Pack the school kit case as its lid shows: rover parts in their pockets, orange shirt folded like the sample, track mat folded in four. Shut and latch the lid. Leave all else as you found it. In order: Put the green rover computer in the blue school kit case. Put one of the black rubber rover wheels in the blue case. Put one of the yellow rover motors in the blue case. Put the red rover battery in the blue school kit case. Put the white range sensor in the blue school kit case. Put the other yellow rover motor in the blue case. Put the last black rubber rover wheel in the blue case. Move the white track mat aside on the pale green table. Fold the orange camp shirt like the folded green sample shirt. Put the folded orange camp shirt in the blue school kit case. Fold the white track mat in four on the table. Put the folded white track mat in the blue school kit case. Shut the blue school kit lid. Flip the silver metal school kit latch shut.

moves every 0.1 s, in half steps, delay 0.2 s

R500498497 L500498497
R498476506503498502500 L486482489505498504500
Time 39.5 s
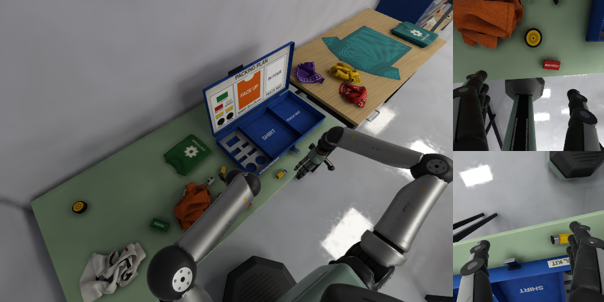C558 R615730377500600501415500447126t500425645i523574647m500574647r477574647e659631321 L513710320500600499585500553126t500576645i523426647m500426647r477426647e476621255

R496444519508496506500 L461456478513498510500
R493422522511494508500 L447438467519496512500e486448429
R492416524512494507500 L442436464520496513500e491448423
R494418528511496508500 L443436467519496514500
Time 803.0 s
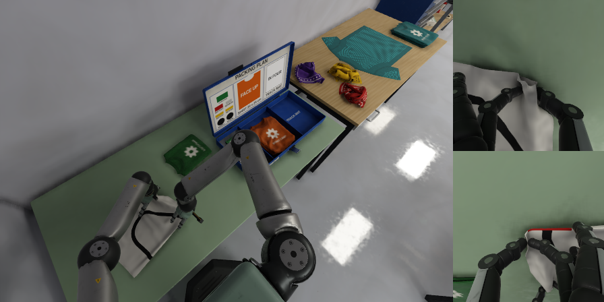C558 R457753323484598511441499419000t500489644i523578645m500507644r477578645e521641348 L412757341483598513559499581018t500519645i523399630m500483647r477400631e420655264

L503498500t500501500m500499500
L504498501t500504500m500496500r500499499
L504496501t500501500m500499500
L503496500t500505500m500496500
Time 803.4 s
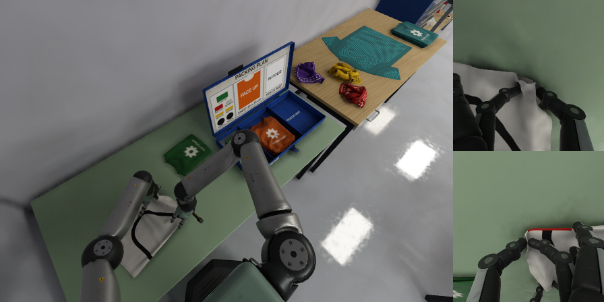C558 R457753323484598511441499419000t500489644i523578645m500507644r477578645e521641348 L413757342484598513558499581024t500521645i523398629m500480647r477398629e422655265

L503498500t500502500m500499500
L504498501t500504500m500496500
L504498501t500501500m500499500
L504498498t500504500m500496500
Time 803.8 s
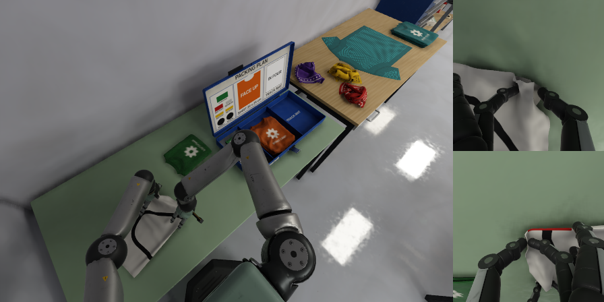C558 R457753323484598511441499419000t500489644i523578645m500507644r477578645e521641348 L413757343483598513558499581030t500525645i523398629m500477647r477397629e425656265

L503498500t500501500m500499500
L503498500t500504500m500496500
L504498498t500501500m500499500
L504498498t500504500m500496500
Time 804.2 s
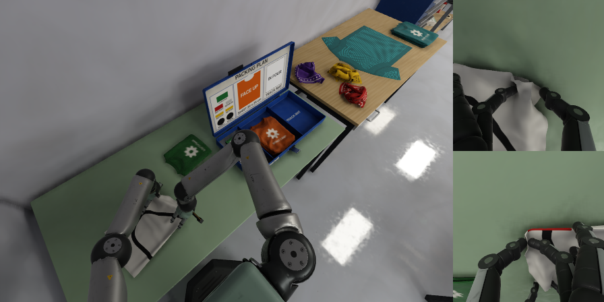C558 R457753323484598511441499419000t500489644i523578645m500507644r477578645e521641348 L414757344483598513559499581035t500527645i523398629m500474647r477397629e427656266

L504498498t500501500m500499500
L503498500t500504500m500496500
L506498499t500501500m500498500
L506496499t500505500m500495500
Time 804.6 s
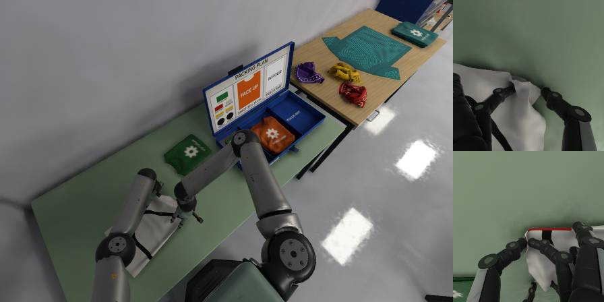C558 R457753323484598511441499419000t500489644i523578645m500507644r477578645e521641348 L415757345483598513559499581042t500530645i523398629m500470647r477397629e430658267

L503496500t500502500m500498500
L503496502t500505499m500495499e516498502
L504498498t500507500m500493500e502488504
Lt500510500m500490500e500492500
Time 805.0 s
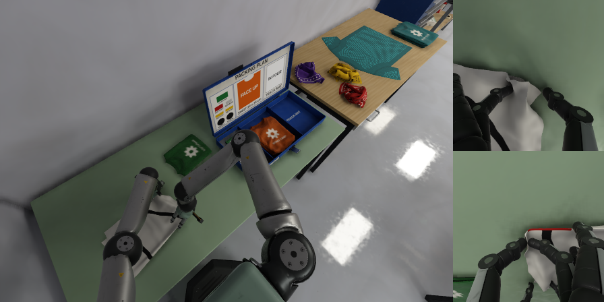C558 R457754323484598511441499419000t500489644i523578645m500507644r477578645e521642348 L416757347484598513559499581050t500533645i523397629m500466647r477397629e433658268

Lt500511500m500491500
L499498492t500512500m500491500
Lt500509500m500493500
hold
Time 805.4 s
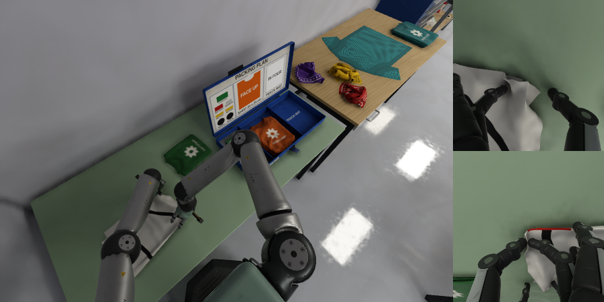C558 R457753323484598511441499419000t500489644i523578645m500507644r477578645e521641348 L416757347484598513559499581071t500545645i523397629m500456647r477397629e432656268

hold
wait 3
L500496493
hold
hold
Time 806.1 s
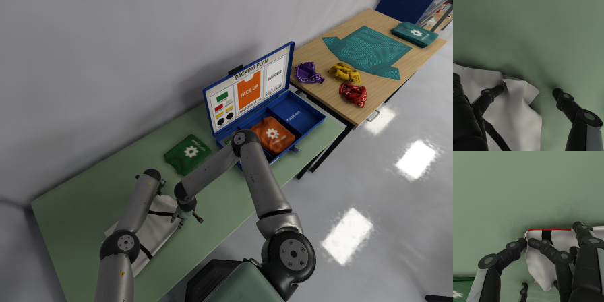C558 R457753323484598511441499419000t500489644i523578645m500507644r477578645e521641348 L416757347483598513559499581081t500550645i523397629m500451647r477397629e432655268

hold
L498488489t500496500m500503500
L495476484t500497500e466484492
L492470481500502500500t500492500i500503503m500511500r500503503e462482491
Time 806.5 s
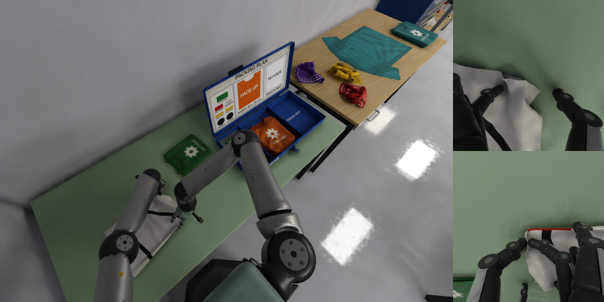C558 R457753323484598511441499419000t500489644i523578645m500507644r477578645e521641348 L416757346483598513559499581081t500550645i523397629m500451647r477397629e430654268

L492472481t500499500i500499500m500502500r500500501
L492472481t500498500i500501500m500505500
L493474482t500501500i500499499m500498500r500499499
L492474484500502500500i500498498m500498500
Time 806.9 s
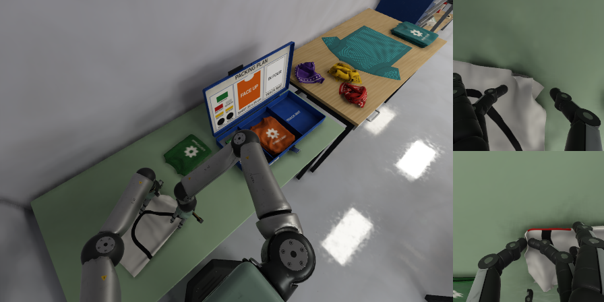C558 R457753323484598511441499419000t500489644i523578645m500507644r477578645e521641348 L414751343483598514559499581070t500545645i523398630m500458647r477398630e420649265

L489476482t500499500i500497497m500502500
L479482474500502500500t500496500m500506500
L469490464498504499500t500492500i500498498m500510500
L463494462497504500500t500490500m500511500
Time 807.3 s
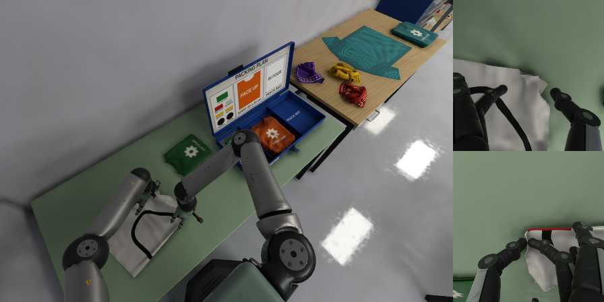C558 R457753323484598511441499419000t500489644i523578645m500507644r477578645e521641348 L411746340483598514560499580069t500545645i523400631m500458647r477399630e413644262

L463494462499504502500t500488500m500512500
L465496461499504502500t500488500m500505500
L465496461499504502500t500493500m500505500
L462496461498504503500t500495500m500504500
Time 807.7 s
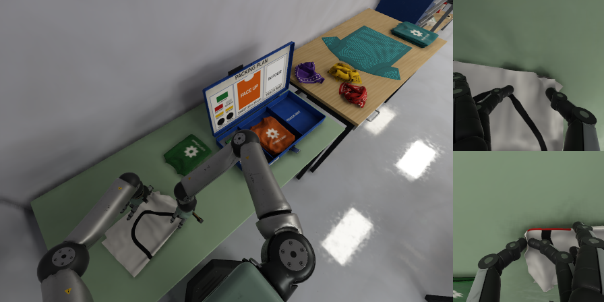C558 R457753323484598511441499419000t500489644i523578645m500507644r477578645e521641348 L403745332483598513563500578046t500535645i523400632m500471647r477399630e403641256

L463494462496504502500t500497499m500504499
L466494462497504500500t500492498i500499499m500511497r500501500
L465496461499504502500t500498500i500497497m500502500r500499499
L463496462499506502500t500494499i500498498m500507499r500499499
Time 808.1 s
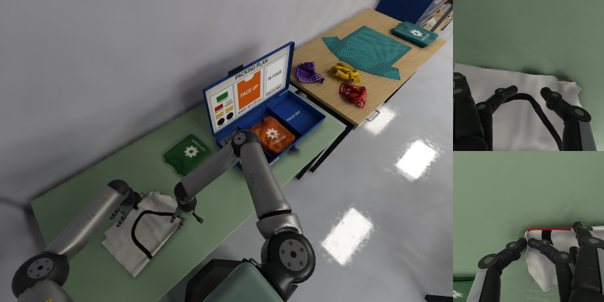C558 R457753323484598511441499419000t500489644i523578645m500507644r477578645e521641348 L395745325482598512565503576035t500528645i523400632m500476646r477399631e396638250

L465496463t500500501i500496497m500498501r500496497
L471500468499502502500t500497500m500502501
L475506473499502502500t500496500m500503501
L477506477499502502500t500495500
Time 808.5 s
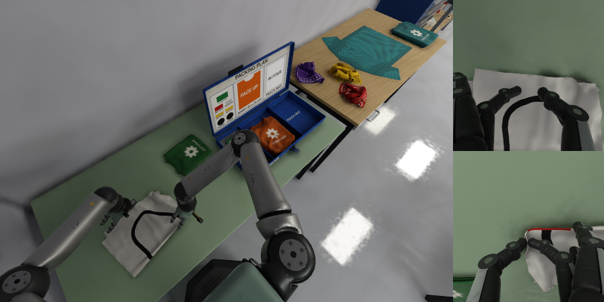C558 R457753323484598511441499419000t500489644i523578645m500507644r477578645e521641348 L387744317481598511567504574026t500524645i523400631m500480646r477399631e390636244

L480506477t500496500m500505500
L478508476500502500500t500496500m500505500
L478508476500502500500t500496500m500505500
L478508476499502502500t500496500m500505500
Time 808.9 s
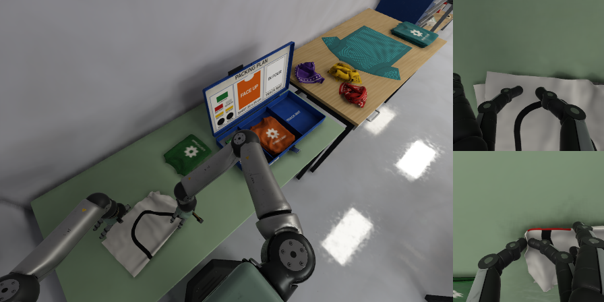C558 R457753323484598511441499419000t500489644i523578645m500507644r477578645e521641348 L382746312481597511568505573017t500520645i523398629m500485647r477398629e386636240

L478508476t500496500m500505500
L478506476500502500500t500496500m500505500
L477506477500502500500t500496500m500505500
L477506477499502502500t500496500m500505500
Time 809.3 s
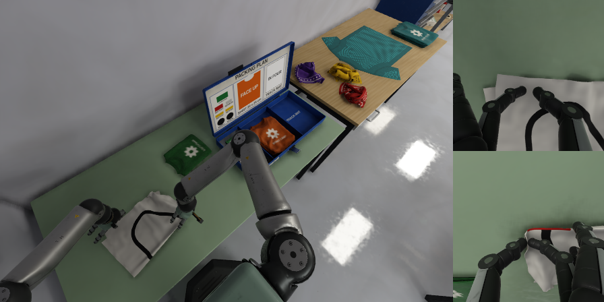C558 R457753323484598511441499419000t500489644i523578645m500507644r477578645e521641348 L377748307480597511569506572007t500515645i523397629m500490647r477398629e383637236

L478508476t500496500
L480508477500502500500t500496500e487520480
L480508477500502500500t500496500e486522479
L486504485t500495500
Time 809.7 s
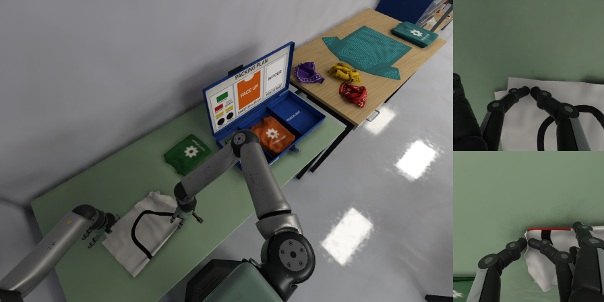C558 R457753323484598511441499419000t500489644i523578645m500507644r477578645e521641348 L372750303480597510570507571000t500512645i523397629m500495647r477398629e382637234

Lt500498499m500505498
Lt500493497i500503503m500512494r500503503
Lt500488494i500506505m500520489r500506505
Lt500486493i500506505m500523487r500506505
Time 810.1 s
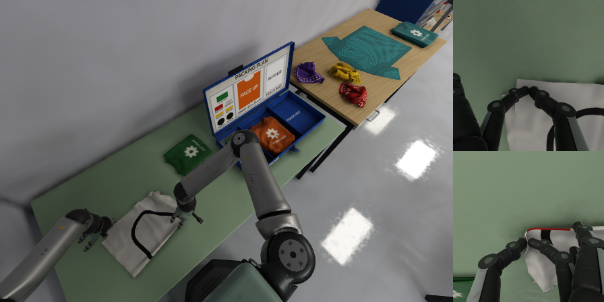C558 R457753323484598511441499419000t500489644i523578645m500507644r477578645e521641348 L369751300480597511571507570000t500509645i523397629m500494647r477398629e379639230

Lt500486493i500506505r500506505
Li500506505r500506505
L502498501i500506505r500507505
Li500506504
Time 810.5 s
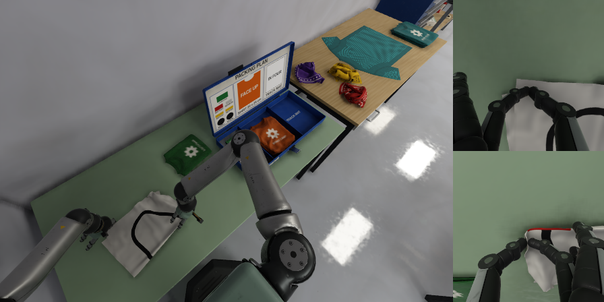C558 R457753323484598511441499419000t500489644i523578645m500507644r477578645e521641348 L369751301480597510571507570000t500508644i523404635m500496646r477404635e379639230

hold
Li500503502r500504502
Li500504502r500504503
L501500496500494500500t500489494i500502501m500518489r500502501
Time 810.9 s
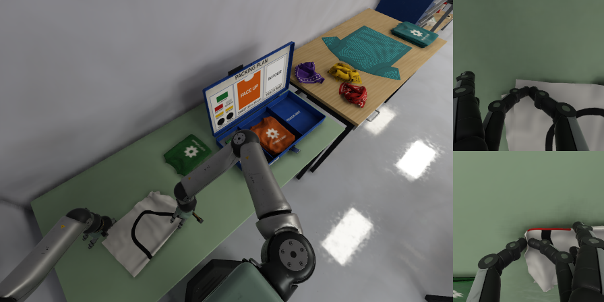C558 R457753323484598511441499419000t500489644i523578645m500507644r477578645e521641348 L369751301480597510571507570000t500508644i523411640m500496646r477412640e380640231

L499502492500484500500t500501498i500494496m500502496r500494496
L499502492501476498500t500515500i500488492m500484500r500487490
L499500492501472498500t500518501i500489492m500478501r500484488
L497500490500472500500t500517501i500492494
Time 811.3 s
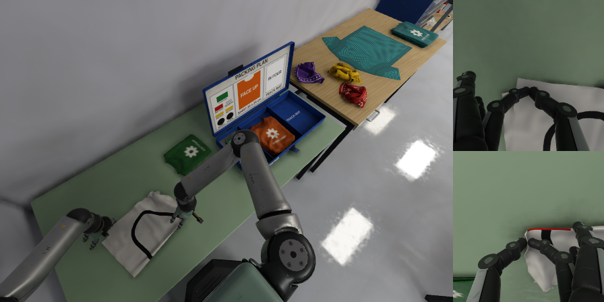C558 R457753323484598511441499419000t500489644i523578645m500507644r477578645e521641348 L369752300480598508563506578000t500511644i523407637m500493645r477410639e380641231

L498502489502474501500r500493494
L498502489503474500500i500496496
L497502490501474498500i500497497
L497502490500474500500
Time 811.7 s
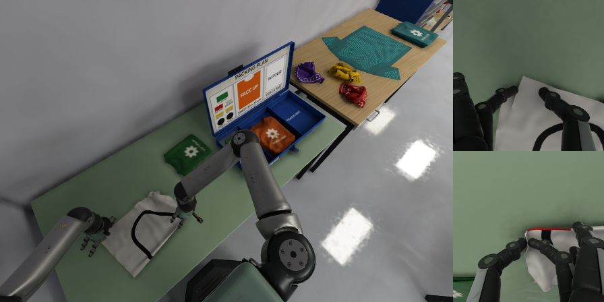C558 R457753323484598511441499419000t500489644i523578645m500507644r477578645e521641348 L368753298478598505545505589035t500527645i523400632m500474647r477398630e380643231

L500500490500474500500
L498500489501474498500i500499499
L497502490501474498500
L497502490501472498500
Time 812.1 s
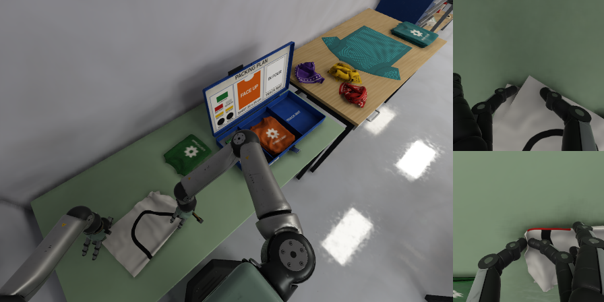C558 R457753323484598511441499419000t500489644i523578645m500507644r477578645e521641348 L368753296479598501526505596037t500528645i523398629m500474647r477397629e380644231

L498502489503472500500
L497502490502476501500t500503500m500496500
L499504492500482500500t500504500
L502504494500486500500
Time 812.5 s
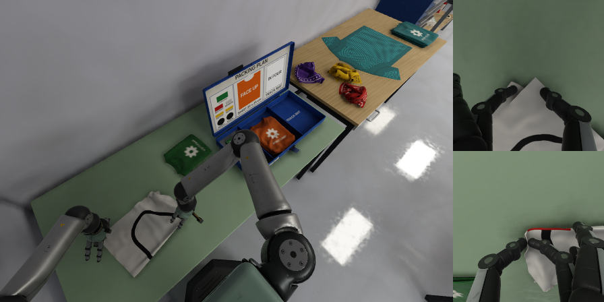C558 R457753323484598511441499419000t500489644i523578645m500507644r477578645e521641348 L367754294479598498506504600038t500529645i523397629m500473647r477397629e380647231

L502506494500488500500
L502506494502488501500
L502504494502486501500
L500504493500486500500
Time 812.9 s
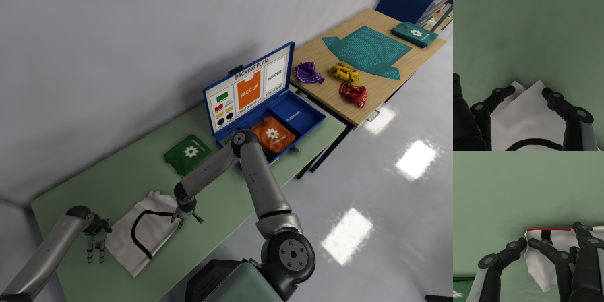C558 R457753323484598511441499419000t500489644i523578645m500507644r477578645e521641348 L367756293479598496496503600044t500532645i523397629m500470647r477397629e381648231

L500506493500488500500
L502506494500490500500
hold
hold
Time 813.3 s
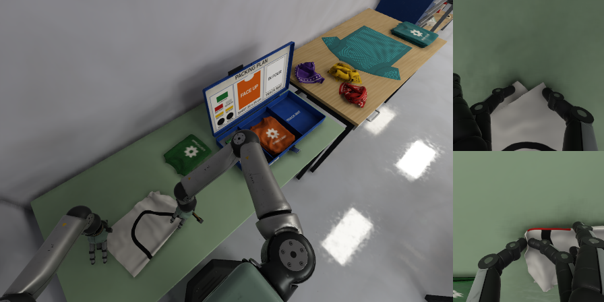C558 R457753323484598511441499419000t500489644i523578645m500507644r477578645e521641348 L367757292480598494486503599044t500532645i523397629m500470647r477397629e381650232

hold
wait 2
L500502497
L498504499
L500506497
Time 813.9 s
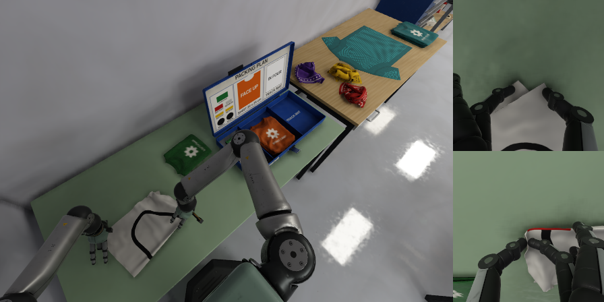C558 R457753323484598511441499419000t500489644i523578645m500507644r477578645e521641348 L367758292480598494486503599044t500532645i523397629m500470647r477397629e381650232

L500506497
L501506496
hold
L501506496t500502501
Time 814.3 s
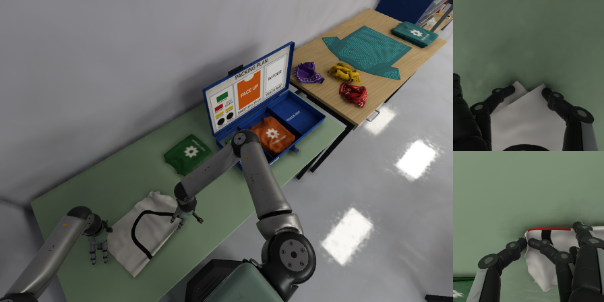C558 R457753323484598511441499419000t500489644i523578645m500507644r477578645e521641348 L366758292480598495486502599043t500531644i523397629m500470647r477397629e381650232

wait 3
Lt500503502
hold
hold
Lt500504501
Lt500502501m500501500
L498508496
L497506498t500498500m500504499
L495506496t500493498i500503503m500512497r500502502
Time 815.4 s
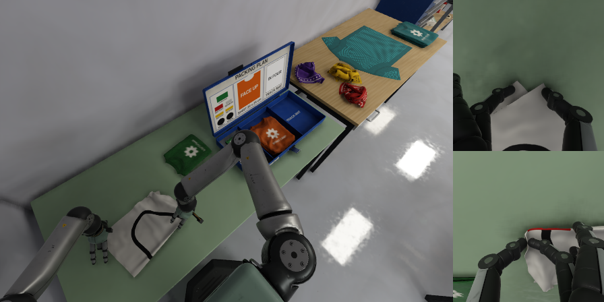C558 R457753323484598511441499419000t500489644i523578645m500507644r477578645e521641348 L366758293480598495486502599042t500530645i523397629m500470647r477397629e381650232

L495506496t500487497i500506505m500519495r500505505
L496504495t500484496i500506505m500521493r500508507
L496504495t500486497i500506505m500516495r500507506
Lt500506503i500495496m500488505r500495496
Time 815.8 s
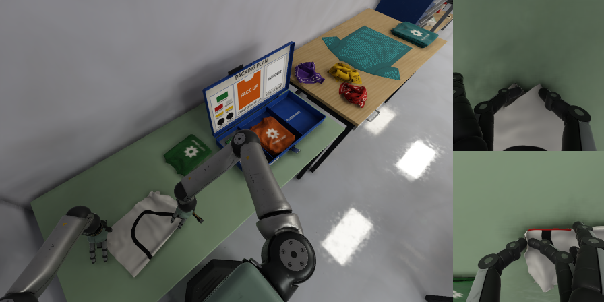C558 R457754323484598511441499419000t500489644i523578645m500507644r477578645e521641348 L365758293480598495486502599015t500521643i523402633m500488642r477402633e382651232

L497502498m500484506r500495496
Lt500513505r500496497
L497506500t500510504m500496501r500496496
L496506502t500510504r500497497
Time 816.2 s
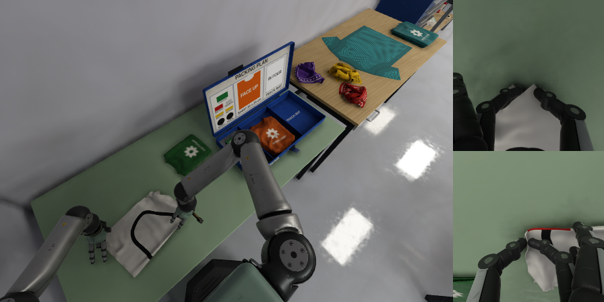C558 R457753323484598511441499419000t500489644i523578645m500507644r477578645e521641348 L365758292480598494486503599022t500519643i523398630m500479646r477400632e382651232

L494506501t500504502
Lt500497500i500501501m500508498r500498498
L496506499t500491497i500504504m500516494r500501501
L494504498t500487495i500507506m500522491r500504504
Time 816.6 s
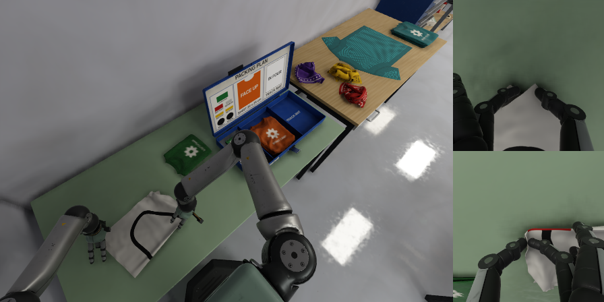C558 R457753323484598511441499419000t500489644i523578645m500507644r477578645e521641348 L364758293480598495486503599023t500519644i523398629m500479646r477400632e382651233

L495504496t500488496i500507506m500516494r500506505
L498502496i500507505r500506505
L498502496t500510505i500495495m500487507r500493494
L502498497t500512505i500494495r500494495
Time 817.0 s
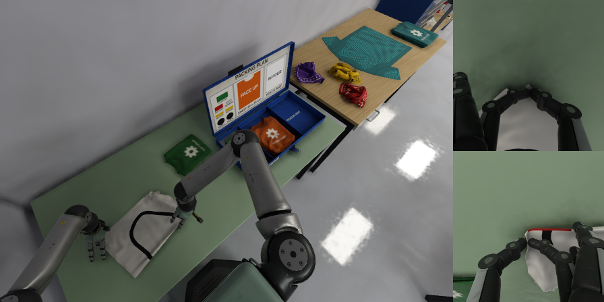C558 R457753323484598511441499419000t500489644i523578645m500507644r477578645e521641348 L363759294480598494486503599000t500509641i523406636m500496640r477406637e382651233

Lt500514506i500492493
Lt500513505r500496497
L500502500t500512504
Lt500512503r500496496
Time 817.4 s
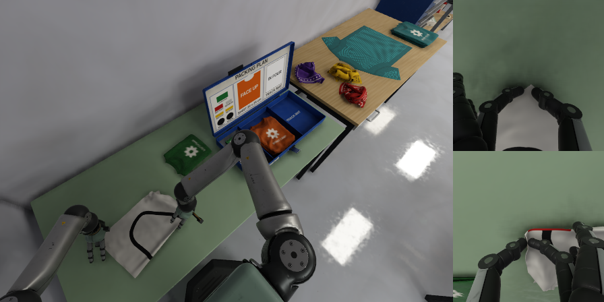C558 R457753323484598511441499419000t500489644i523578645m500507644r477578645e521641348 L363758293480598494486503599013t500515644i523399630m500484647r477402633e382651233

Lr500497497
Lt500511503
hold
hold
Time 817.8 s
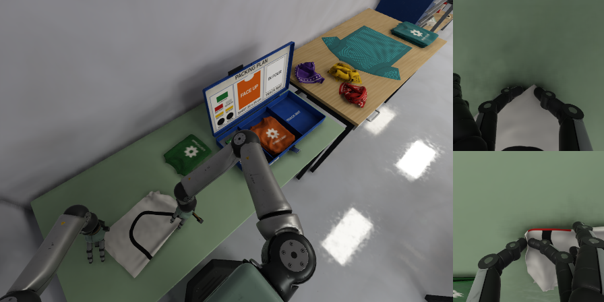C558 R457753323484598511441499419000t500489644i523578645m500507644r477578645e521641348 L363758293480598494486503599018t500519645i523398629m500483647r477398629e382651233

hold
L503506500500496500500t500513502m500496500
L504506498500492500500t500517502m500493500
L505506496498490499500t500522501m500490500
L505506494498490499500t500521500
L504506495498490499500t500518500
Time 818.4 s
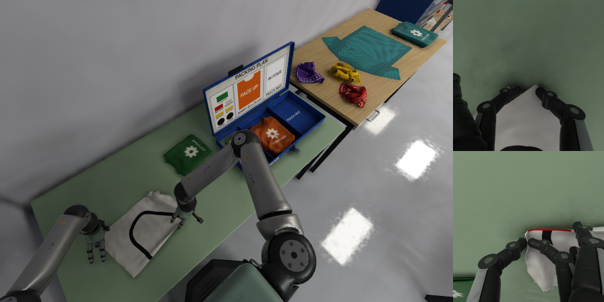C558 R457753323484598511441499419000t500489644i523578645m500507644r477578645e521641348 L363758293480598494482503598028t500524645i523398629m500479647r477398629e382651233

L504504495498488499500
L505504496498488499500t500507500m500503499
L506504495497490500500t500492499i500502502m500511497r500502502
L505504494497490500500t500484497i500504504m500519494r500506505
